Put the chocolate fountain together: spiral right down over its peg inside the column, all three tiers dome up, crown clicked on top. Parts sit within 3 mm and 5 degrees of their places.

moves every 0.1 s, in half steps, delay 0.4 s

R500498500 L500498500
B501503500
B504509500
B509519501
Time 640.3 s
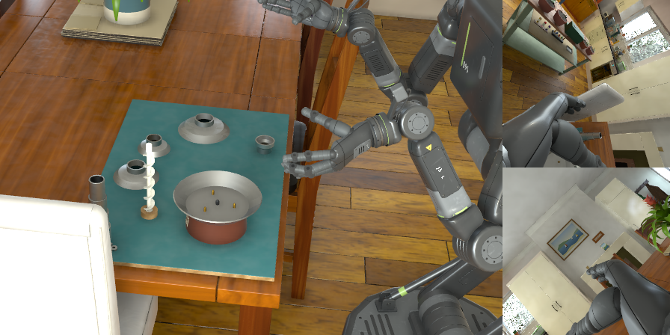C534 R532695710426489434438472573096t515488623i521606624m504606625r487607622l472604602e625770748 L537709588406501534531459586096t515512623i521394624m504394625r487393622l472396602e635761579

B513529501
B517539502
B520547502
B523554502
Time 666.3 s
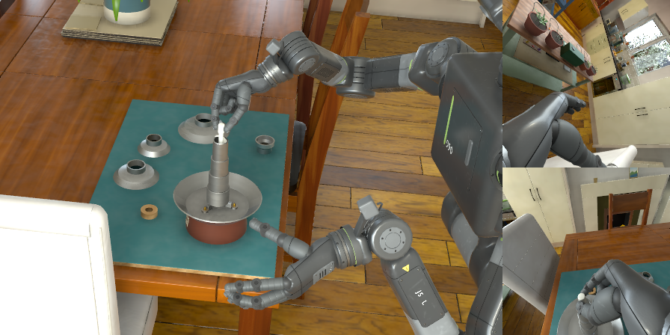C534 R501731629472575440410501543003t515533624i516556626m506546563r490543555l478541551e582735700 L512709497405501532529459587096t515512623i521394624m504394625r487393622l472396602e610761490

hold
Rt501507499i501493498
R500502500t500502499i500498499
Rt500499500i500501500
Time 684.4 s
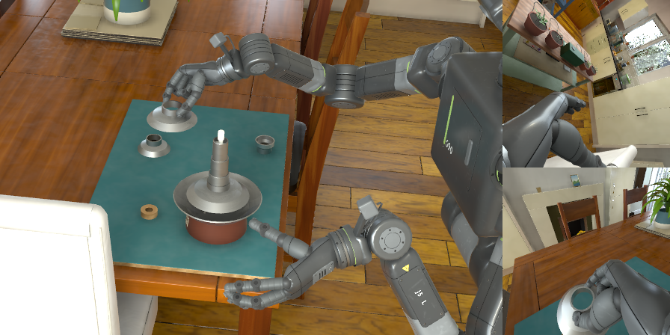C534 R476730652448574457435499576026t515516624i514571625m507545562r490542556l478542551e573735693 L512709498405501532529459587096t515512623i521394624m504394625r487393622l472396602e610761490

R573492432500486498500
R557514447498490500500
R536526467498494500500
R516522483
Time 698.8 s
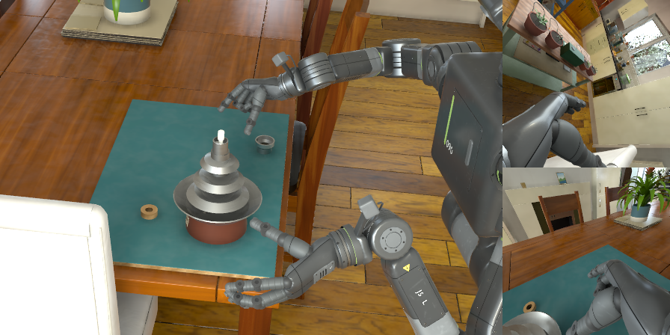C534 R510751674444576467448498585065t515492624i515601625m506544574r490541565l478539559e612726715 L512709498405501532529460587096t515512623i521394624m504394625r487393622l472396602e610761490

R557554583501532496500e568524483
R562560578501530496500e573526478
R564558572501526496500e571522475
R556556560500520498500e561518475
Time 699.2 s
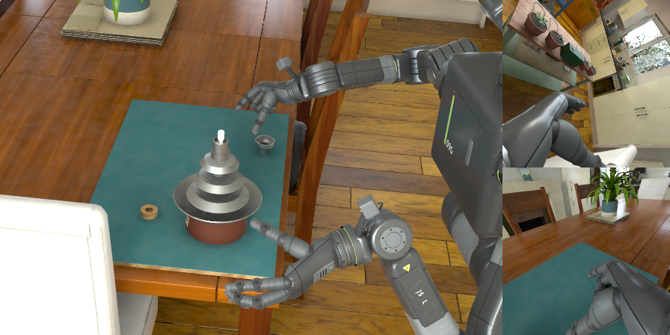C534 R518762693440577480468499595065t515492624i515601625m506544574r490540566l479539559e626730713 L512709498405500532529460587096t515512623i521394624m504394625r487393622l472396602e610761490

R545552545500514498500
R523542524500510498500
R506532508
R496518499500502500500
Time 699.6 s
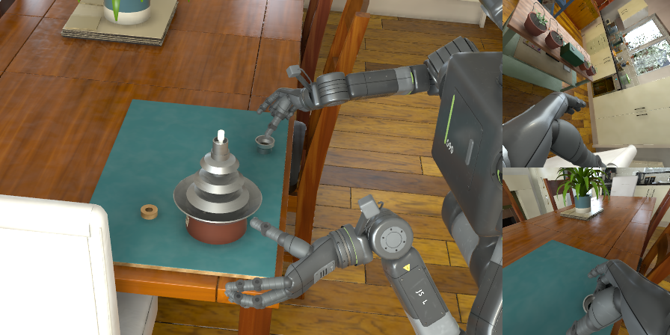C534 R531774708439579491485500599065t515492624i515601625m506544574r490540566l479539559e640735708 L512709498405500532529460587096t515512623i521394624m504394625r487393622l472396602e610761490

hold
hold
hold
hold
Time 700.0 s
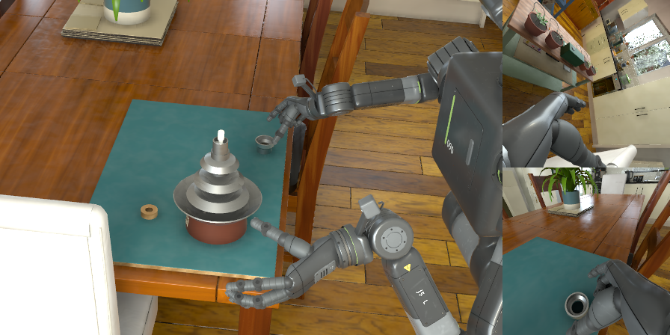C534 R534781712439579494490500599065t515492624i515601625m506544574r490540566l479539559e643738706 L512709498405501532529460587096t515512623i521394624m504394625r487393622l472396602e610761490

hold
R496498499
R494500499
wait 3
R494506499t500502500i500495500
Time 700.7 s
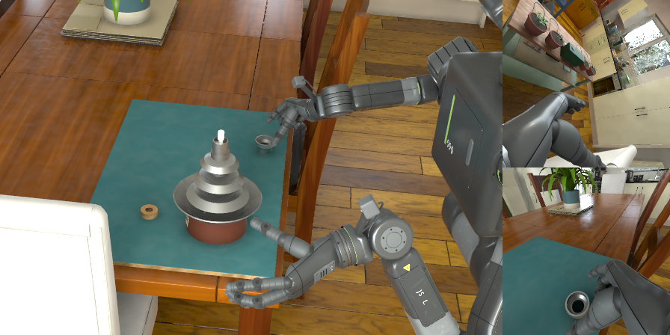C534 R534781712439579494490500599065t515492624i515601625m506544574r490540566l479539559e642738706 L512709498405500532529460587096t515512623i521394624m504394625r487393622l472396602e610761490

R490518498t500508500i500490500
R488524497t500511500i500487500e488508497
R489524495t500511500i500487500
R489520495t500511500i500486501
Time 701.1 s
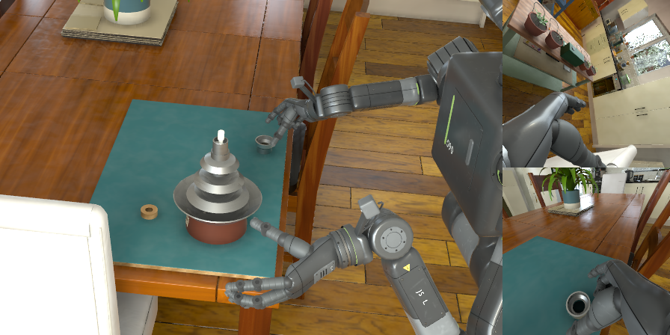C534 R533781712439579494490500599064t515493624i515599625m506544574r490540566l479539559e642738706 L512709498405500532529460587096t515512623i521394624m504394625r487393622l472396602e610761490

R492516498t500511500i500487500
R496508499t500510500i500488500
Rt500509500i500494500
R498500498t500498500i500499500
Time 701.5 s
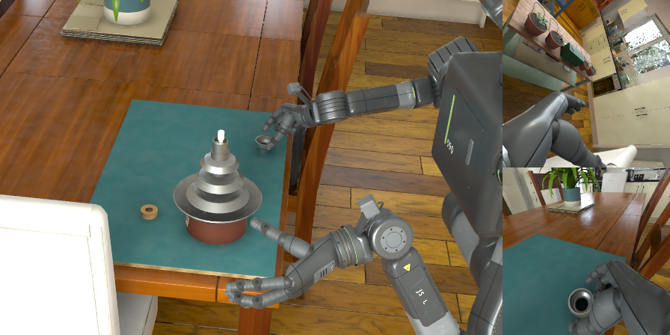C534 R531786711439579494490500599042t515506625i515582625m506544574r490540566l479539559e639740705 L512709498405501531529460587096t515512623i521394624m504394625r487393622l472396602e610761490

Rt501504500i501493499m500500499r500500499
Rt501511498i502486497m500500497r500500497l501500497
Rt501517497i502483496
Rm500500497r500500497
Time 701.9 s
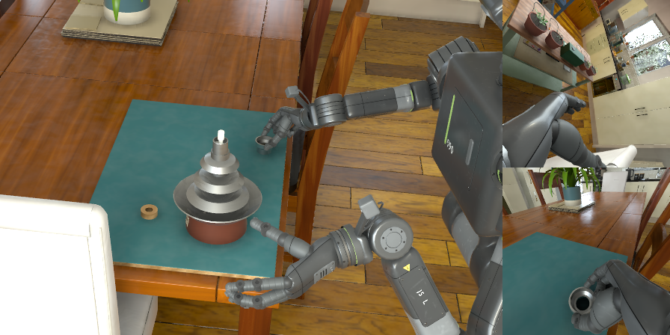C534 R530787711439579494490500599031t515513625i515575626m506544574r490540566l479539559e639741704 L512709498405501531529460587096t515512623i521394624m504394625r487393622l472396602e610761490

R498488498t501519497i502482496m500500497r500500497l501500498
R498472498m500500497l501501498
R498444498500496500500m500500497r500500497l500500498e501472521
R495418493500490500500m500500497l500500498e502456529
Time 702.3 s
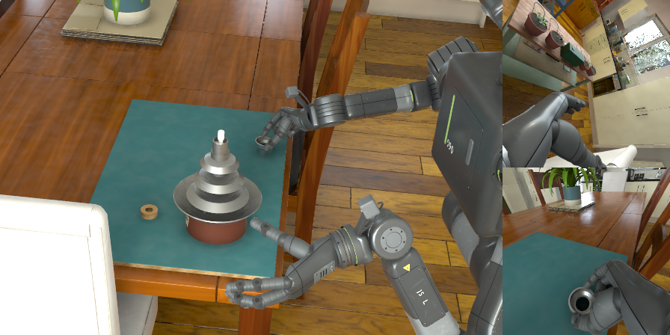C534 R530788711439579494490500599029t515514624i515572625m506544571r490540563l479539557e639741704 L512709498405501532529460587096t515512623i521394624m504394625r487393622l472396602e610761490

R492398480500486500500m500500497r500501497l500500498e497450532
R487390466500482500500e489454528
R480392452500480500500m500500497r500501498l500501498e477458528
R475396441500478500500e467462527
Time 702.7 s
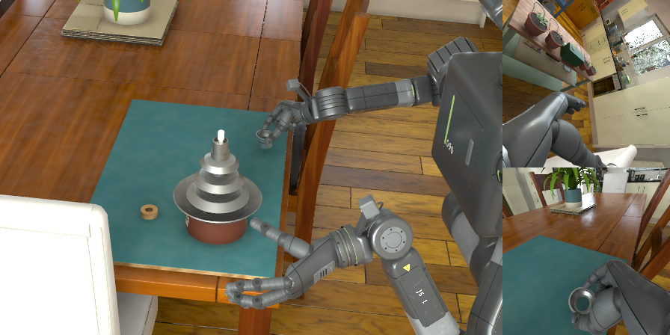C534 R530778711439579492487500599029t515514624i515572625m506544567r490540560l479539554e639737708 L512709498405501532529459587096t515512623i521394624m504394625r487393622l472396602e610761490

R471404430500476500500e455462527
R471414422500474500500m500501499r499501499l500501499e447460525
R467418412500472500500e437450527
R466426408500472500500e428438527
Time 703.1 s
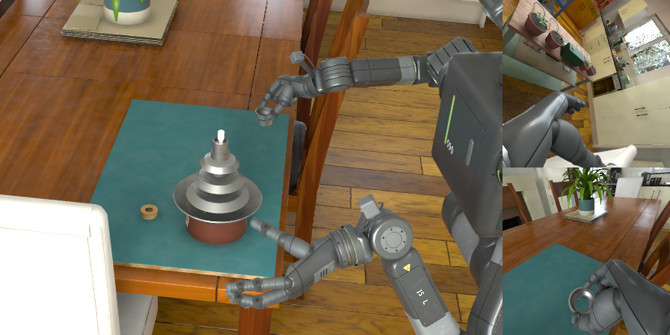C534 R527757702440579484474500597029t515514624i515572625m506544564r490541557l479540552e635728713 L512709498405500531529460587096t515512623i521394624m504394625r487393622l472396602e610761490

R464434406500472500500r500502499l500501500e421426523
R463440403500472500500e417404520
R461442399500470500500e415376513
R462446397500472500500
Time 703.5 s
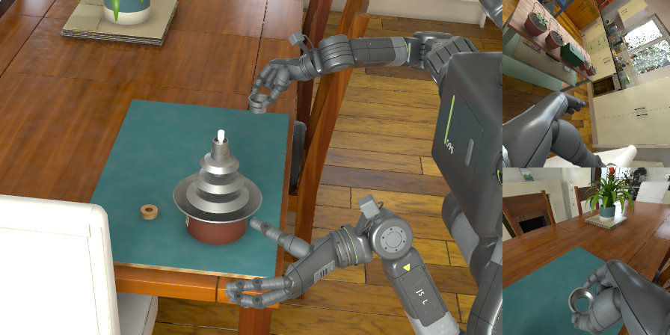C534 R521741686444579474457500590030t515514624i515572625m506545563r490542556l478541551e623718718 L512709498405500531529460587096t515512623i521394624m504394625r487393622l472396602e610761490

R462450397500472500500
R460452395500474500500
R459458392500476500500
R459462390500478500500
